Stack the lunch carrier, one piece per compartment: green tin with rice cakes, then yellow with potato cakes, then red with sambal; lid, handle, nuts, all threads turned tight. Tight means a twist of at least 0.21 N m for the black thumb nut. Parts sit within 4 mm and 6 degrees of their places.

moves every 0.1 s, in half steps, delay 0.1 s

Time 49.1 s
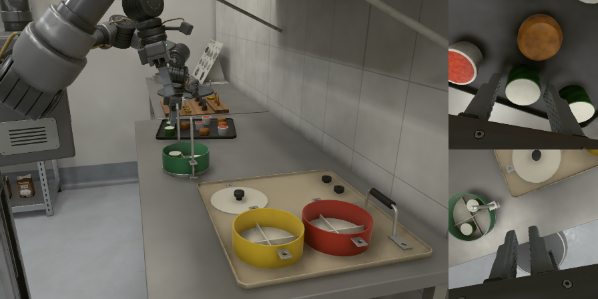C521 R470554486524597503512500401015e475465429 L446619635483599496524500403054e403524628

L500500500
hold
hold
hold
hold
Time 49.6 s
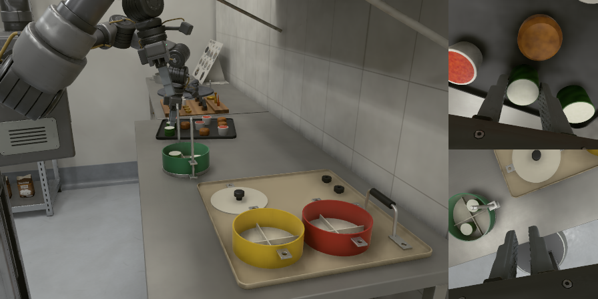C521 R470554486524597503512500401015e475465429 L446619635483598496524500403037e404524628

hold
hold
L500478500500498500500
L499456498500494500500
L502444495499476498500
L507446483500458500500e490468498
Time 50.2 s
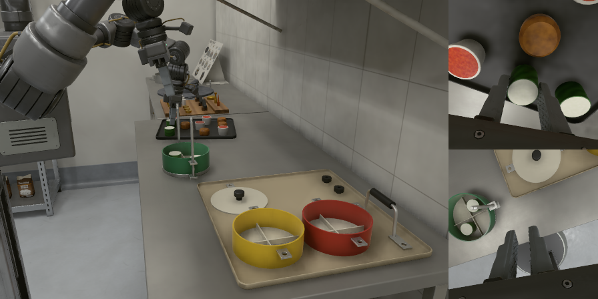C521 R470554486524597503512500401015e475465429 L446615635483599496526500403035e403521628

L523456452500456500500e508466489
L542466418500466500500e527474482
L550474399498474501500e538474474
L551478396498478501500e543476469
L551480396500480500500
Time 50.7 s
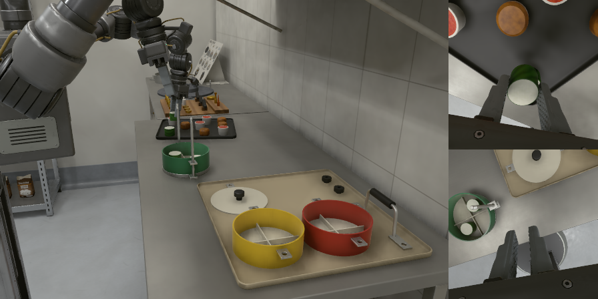C521 R470554486524597503512500401015e476465429 L453605621486599491554500416035e405514625

L551480396500480500500
L551480396500480500500e550484461
L549480397498480501500e551474454
L549480392499480498500
L546478392499478498500
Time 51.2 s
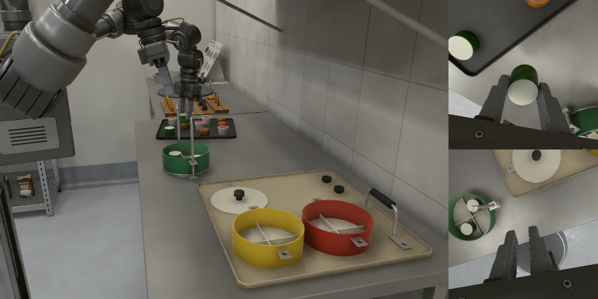C521 R470554486524597503512500401015e475465429 L466600594487599489568500427035e418510616

L540480392500480500500
L535480393498480501500
L529480389498480501500
L521480391499478498500
L509480385499478498500e533490454
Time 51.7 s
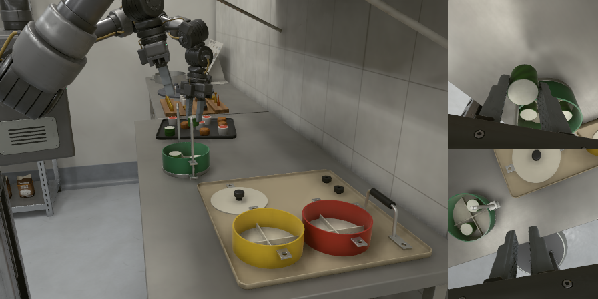C521 R470554486524597503512500401015e476465429 L476595567489598486580500440035e430509604

L497480387500480500500
L481480391498482501500
L467482391498482501500
L460486399498482501500
L463492409500484500500
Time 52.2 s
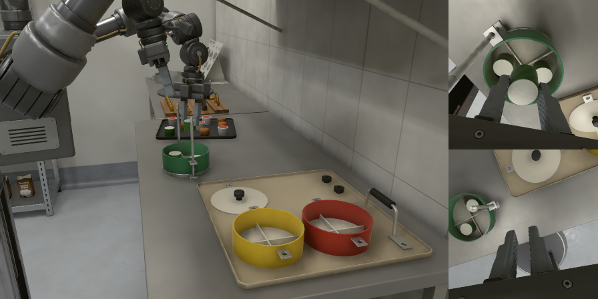C521 R470554485524597503512500401015e476465429 L474590538492599485590500455035e438507593

L472500431500488500500
L482506455
L490506480498498501500
hold
hold
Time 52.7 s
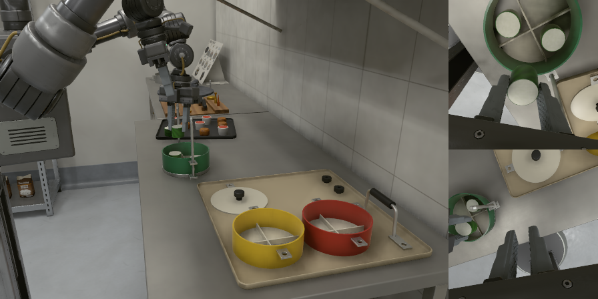C521 R470554485524597503512500401015e476465429 L468590522494599484593500463035e442508586

hold
hold
L500526500
L499554503
L499584503
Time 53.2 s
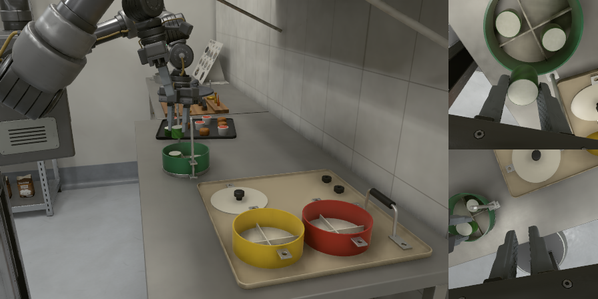C521 R470554485524597503512500401015e476465429 L468591522494598484593500463035e443509586

L501596502e517564498
L498588501e513556495
L499566498
L500544500501498497500
L500528500501498497513
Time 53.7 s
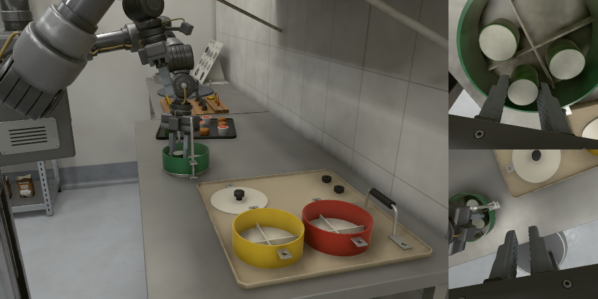C521 R470554485524597503512500401015e475465429 L468612523493598484593500463035e446524586

L498514501
hold
L500500500
hold
hold
hold
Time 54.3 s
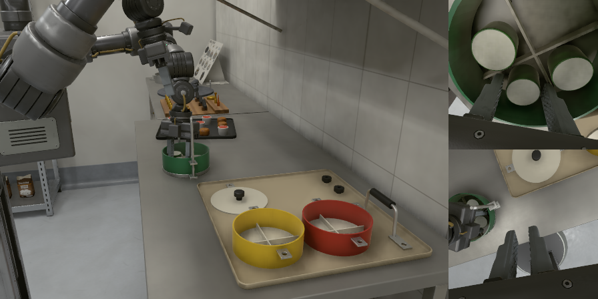C521 R470554485524597503512500401015e475465429 L468616523494599484593499464048e447527586

L500476500
L498448501
L494418505
L485404514500502500506
L463412534504502500500
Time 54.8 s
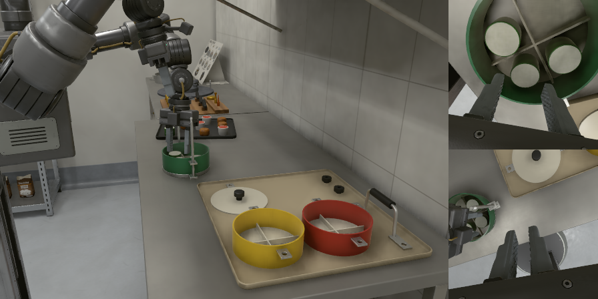C521 R470554485524597503512500401015e475465429 L467604523495599484593499464048e445520587

L441440557506502499500e455444548
L425472574508502498500
L423496582510502497500
L428508592512502496500e440472564
L441510600512504496500e434470560
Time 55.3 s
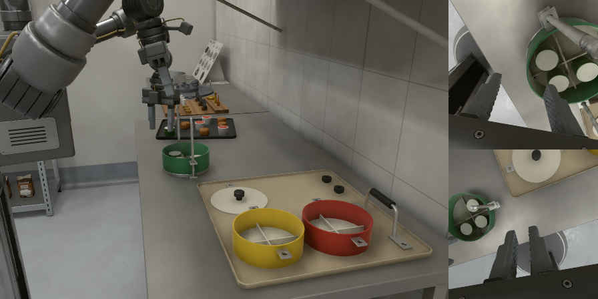C521 R470554486524597503512500401015e476465429 L451594540497600491593499462054e434509600

L457510605510504497500e430484565
L469512612512504496500e430498565
L483510616512502496500e429488554
L494510617512502496500e430490547
L505508616512502496500e435504544
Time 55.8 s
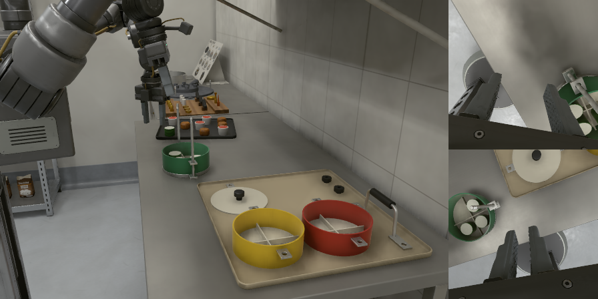C521 R470554486524597503512500401015e476465429 L442597568500600500592500460054e416504615

L509508616512504496500e438514542
L513508619512502494500e441516539
L515510618512502494500
L516516615511502495500
L517524613512502496500
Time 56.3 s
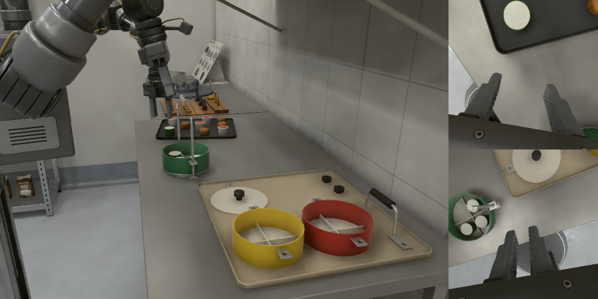C521 R470554486524597503512500401015e476465429 L445599598505599509590500457054e399507626

L514542594510502497500
L511558571507502496500
L507558541505502497500
L504544516
L503524501
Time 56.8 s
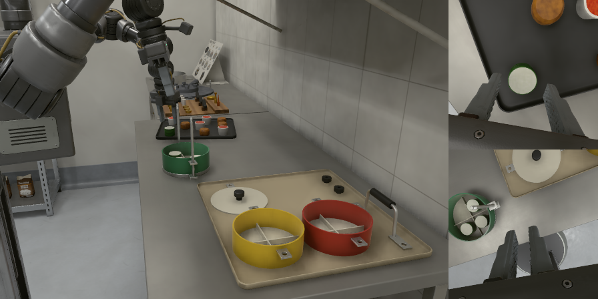C521 R470554486524597503512500401015e476465429 L447611617507599515590500456054e393517631

hold
hold
hold
hold
L499512498
L499524498
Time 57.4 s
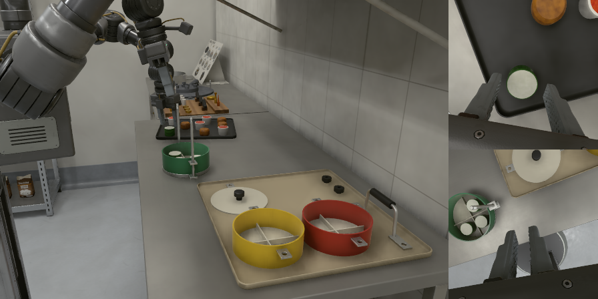C521 R470554486524597503512500401015e476465429 L447613617507599515590500456054e394518631

L497530499
L498526501
L500514500
L500506500
hold
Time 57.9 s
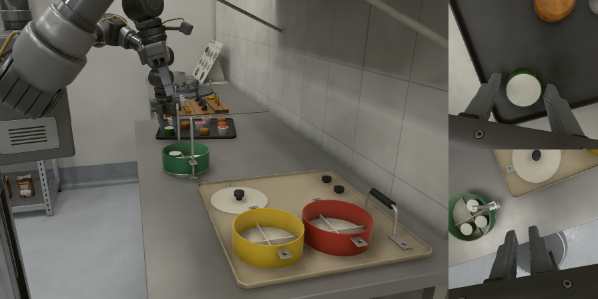C521 R470554486524597503512500401015e476465429 L447619617507599515590500456054e395522632

L500500500502500499480
hold
hold
hold
hold
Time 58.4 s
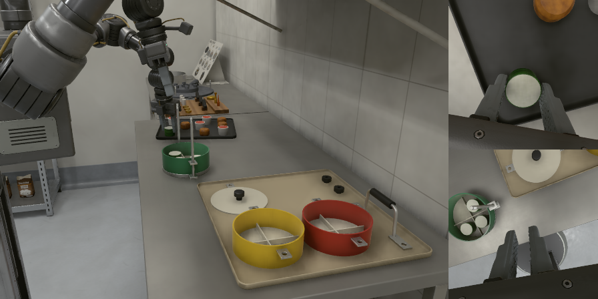C521 R470554486524597503512500401015e476465429 L447619617508598516590500456040e395522632

hold
hold
hold
L503478496
L508458489
L532448466499498498500
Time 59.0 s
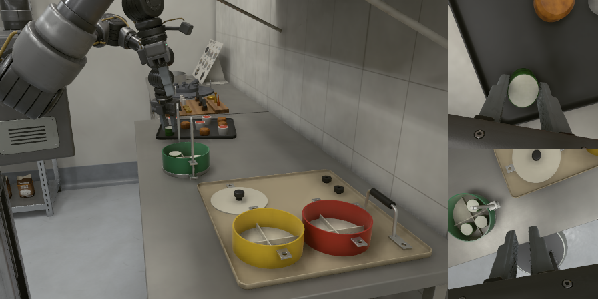C521 R470554486524597503512500401015e476465429 L447618617508598516590500456035e395522631

L553456442
L569462425500498500500
L574466420501496502500e588470444
L574468420e588466435
L572468421498498501500e582456427
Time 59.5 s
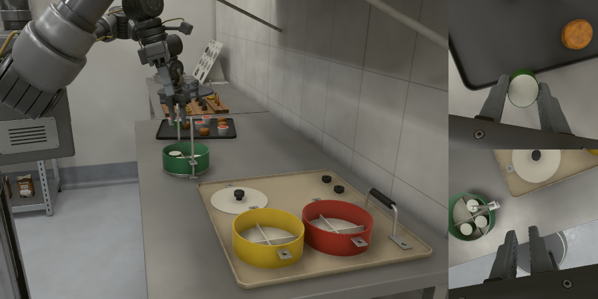C521 R470554485524597503512500401015e476465429 L460607602508598516591500458035e410514623

L568468421497498499500e573460427
L564468418499496498500e568468425
L560468414e561476426
L552468409500498500500e558466415
L541466403500498500500e549462415
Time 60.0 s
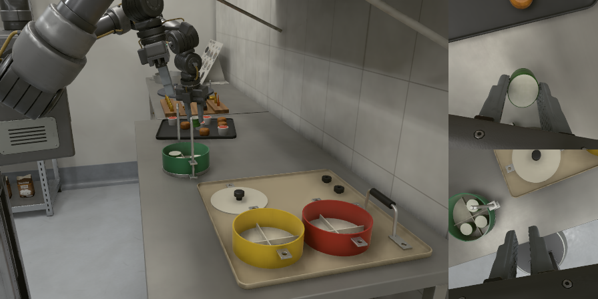C521 R470554486524597503512500401015e475465429 L479598579507599516592500460035e431504600

L526466400500496500500e541468421
L501468396
L482472397499498498500e519466436
L470478405499498498500e511460438
L468484415e510470445
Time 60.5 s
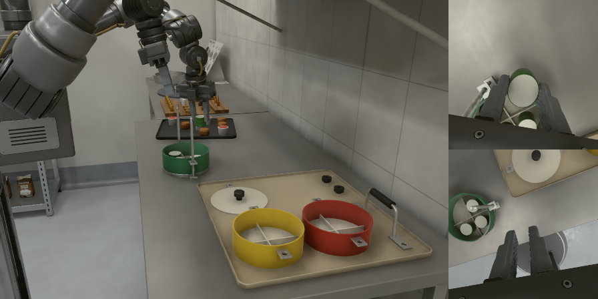C521 R470554485524597503512500401015e476465429 L482591556507598516593500462035e438497585

L472494436498498501500e511488461
L484502459
L492506484
L498504496
hold
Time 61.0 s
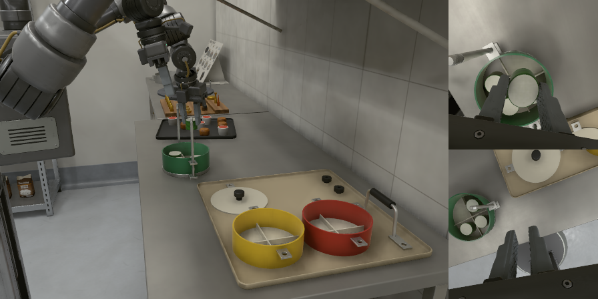C521 R470554485524597503512500401015e476465429 L476590542507599516593499464035e440493576

hold
hold
L499524498501500502500
L500552500
L500584500
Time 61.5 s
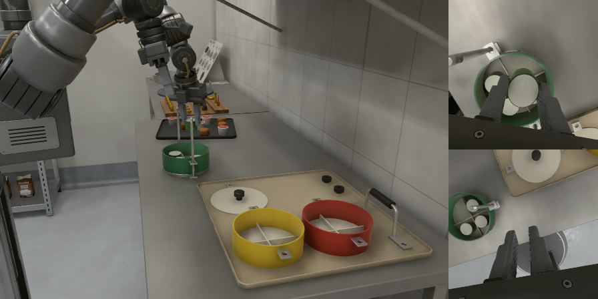C521 R470554485524597503512500401015e476465429 L476591541507599516593500464035e441494576

L502596499
L500588500
L498566501502500499500
L497542499
L499528498500500500514
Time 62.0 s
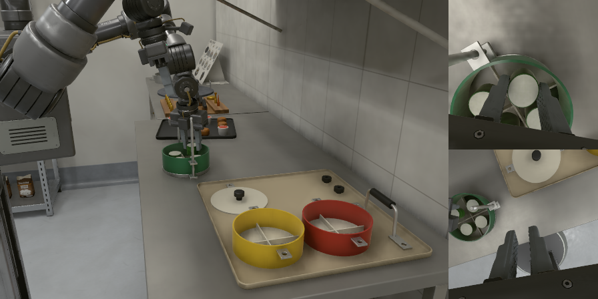C521 R470554486524597503512500401015e476465429 L477613541506598516593500464035e448511575

L500516500
hold
hold
hold
hold
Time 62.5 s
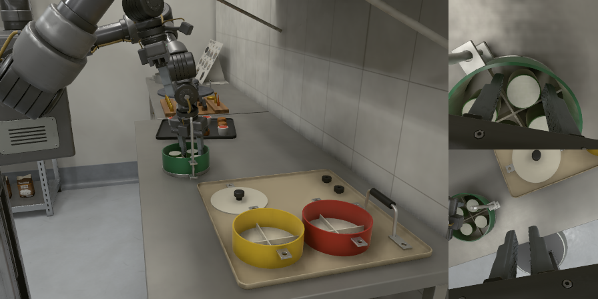C521 R470554486524597503512500401015e476465429 L476616541506599516593500464049e449513575

R518512491 L500474500e494474496
R539526480501498497500 L500446500
R562540464500496496500e532530466 L503416501
R575550453500496496500e527526455 L504398503
R580556446502496495500e529534447 L513392518500496500500
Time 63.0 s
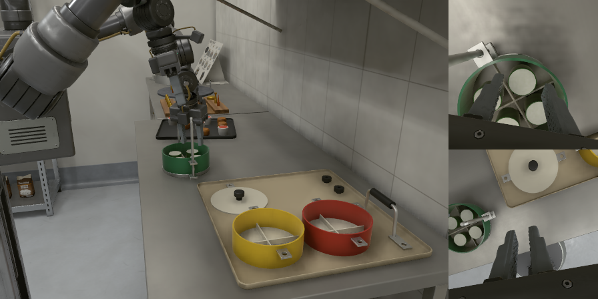C521 R479560481526597503514500401015e480469425 L477604542506598516593500464049e446505575

R578558442501496493500e537546441 L523402537500490500500
R577560439501496493500e542560436 L536432567500484500500
R576560437501496493500e538564429 L541466589500478500500
R576560433501496493500e533566423 L530486608500474500500
R570558431501496493500e525568420 L510492614500474500500
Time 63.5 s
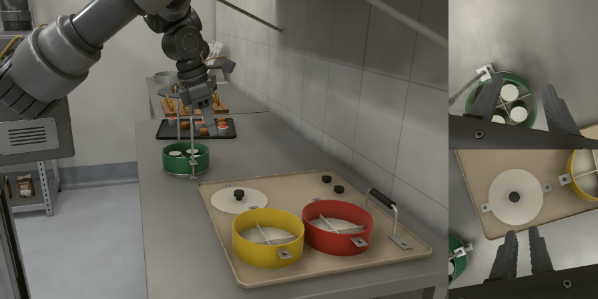C521 R499575465530595505517500401015e489482410 L484586557504599517597500476049e438493580

R564558427501496493500e518570415 L492494618501474502500
R561558426502496495500e509572411 L483494616500474500500
R560558425502494495500e500576406 L479494609502474499500
R560558423501496493500e493584407 L480496598502478499500
R558558419501496493500e483582408 L483496573500484500500
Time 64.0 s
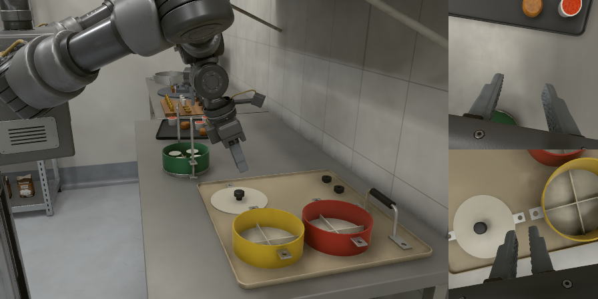C521 R515590447534594508522500402015e493500388 L482584586500599517600500499049e429494595

R555558418501496493500e474570417 L487496549500488500500
R552556422502496495500e468562424 L492496524
R545548430502496495500e468564431 L497498508
R536536446e473546451
R524526463500498496500
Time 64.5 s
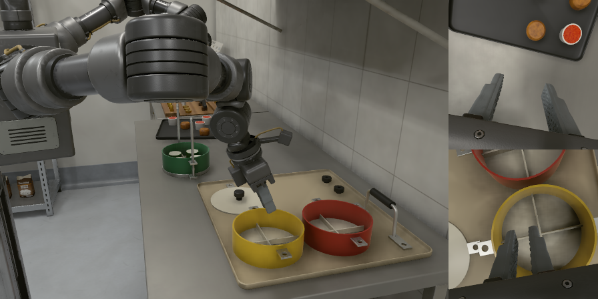C521 R529604427538592510525500403015e487518367 L479583595499599517600500506049e425494601

R512512485
R503502496
hold
hold
hold
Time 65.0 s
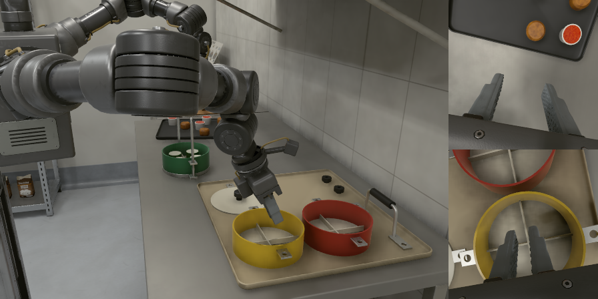C521 R531607424539591510525500403015e484522363 L479583595499599517600500506049e425494601

R500520500
R500542500503502501500e506536499
R500556500
R499556498
R500544500
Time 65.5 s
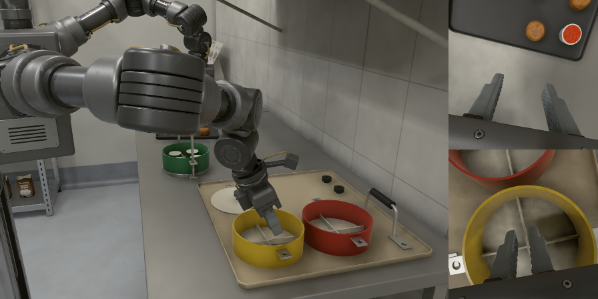C521 R531615424539591511524501403015e485527363 L480583595499599517600500506049e425494601

R498528501
R498514501
hold
R500500500
R500500500500500500484
hold
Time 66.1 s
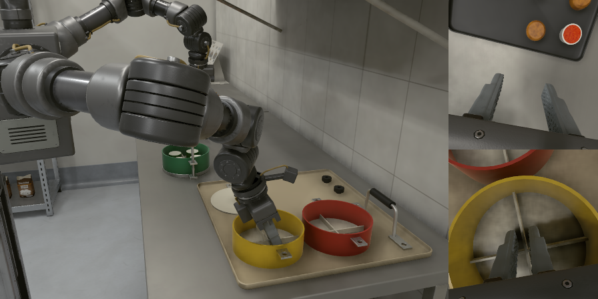C521 R531621424539591511524501403015e486531363 L480583595499599517600500506049e425494601

hold
hold
hold
hold
R500474500
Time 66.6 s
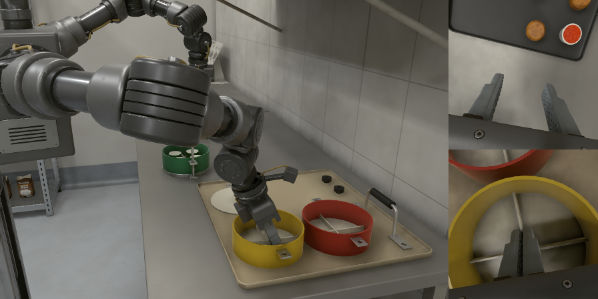C521 R531621424539591511525501403003e486531363 L480583595499599517600500506049e425494601

R500446500
R499412503
R495394507
R487386522e499444512
R476394541498498501500e508436525
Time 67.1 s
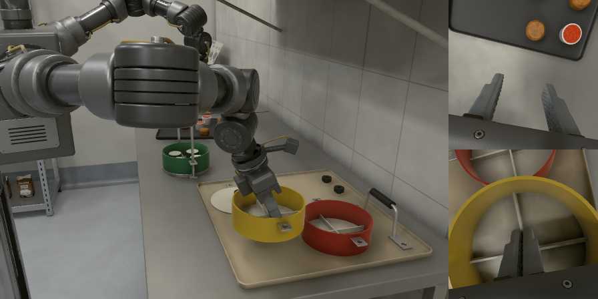C521 R530603424539591511525501403002e484525362 L480583595499599517600500506049e425494601

R464414565e523432549
R453436584500498500500e530428568
R445454595500498500500e533420588
R441464600e534422602
R441470600500496500500e529430611
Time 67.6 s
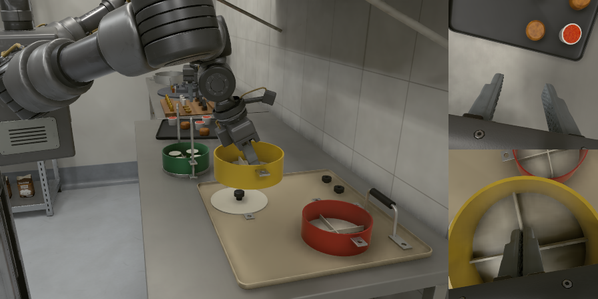C521 R519585443539591511526501403002e489507375 L480583595499599517600500506049e425494601

R441470600e516422620
R441470600e505422625
R441470600500498500500e498432624
R441470600500496500500e494446622
R441472600e486452619
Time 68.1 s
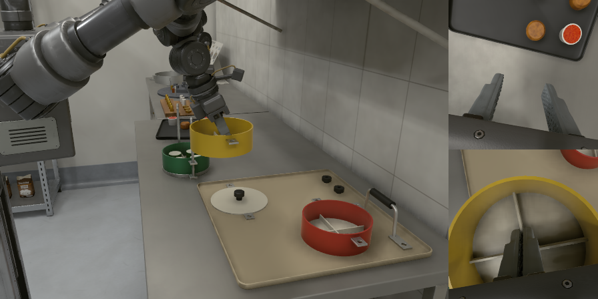C521 R505578469539591512528500404002e493489406 L480583595499599517600500506049e425494601

R442472599501498502500e477456615
R442472599501498502500e468460610
R442470599500496500500e463464604
R441470600500496500500e459470601
R441470600e455474597
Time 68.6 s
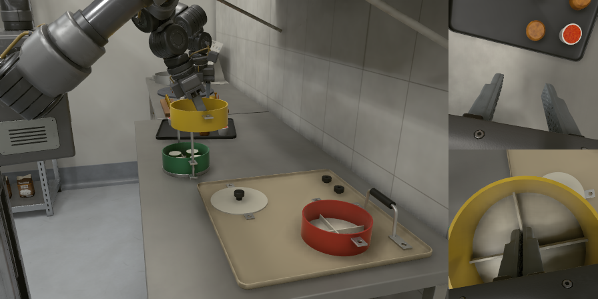C521 R490571494539591513530500405002e486477435 L480584595499599517600500506049e425494601

R442470599501498502500e452478591
R441472597500496500500e448484587
R442476599e447490585
R442498594e449504591
R448524587503498501500e460520590
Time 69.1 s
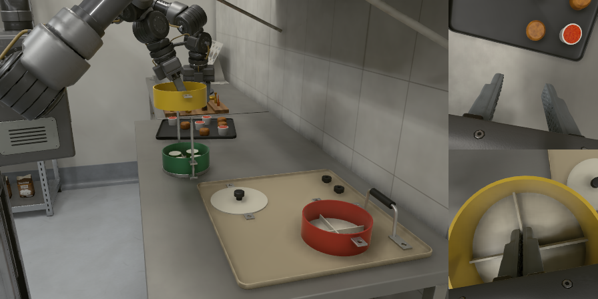C521 R475565519538591513532500405002e473473460 L480584595499599517600500506049e425494601

R463558564e480540580
R480578537500498500500e497552564
R493572513e508548543
R498552501e510532524
R498524496e506514508
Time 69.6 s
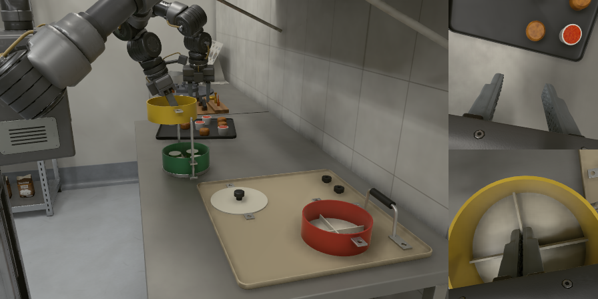C521 R468580531538591514533500406002e469482478 L480584595499599517600500506049e425494601

Re503504501
hold
hold
hold
R513500503
R523500506
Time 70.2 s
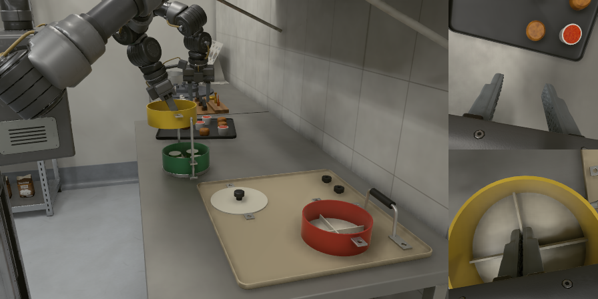C521 R468582531538591514533500406002e469484480 L480584595499599517600500506049e425494601

R532502511
R534502510
R531500509
R523498506
R511498504
